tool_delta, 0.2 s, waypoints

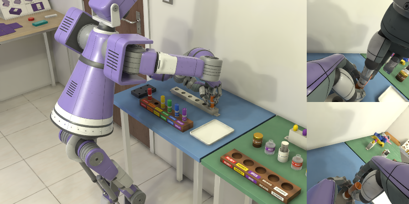R 254 959 1655, 1 100 -1, 82 -1 -57, 15, tips 14 31 125, 24 62 125, 6 62 126, -10 43 56. L 254 998 1659, 24 53 -81, -96 0 -28, 14, tips 15 -30 124, 24 -59 125, 6 -59 125, -11 -43 55. Base. Camera 1868, -2 51 86, 100 3 0

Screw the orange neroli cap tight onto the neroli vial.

R500501500500500484503t500499499i500503500m500503500r500500500 L500500500500500500486t501494499i500503499m499505498r500501500 B500500500
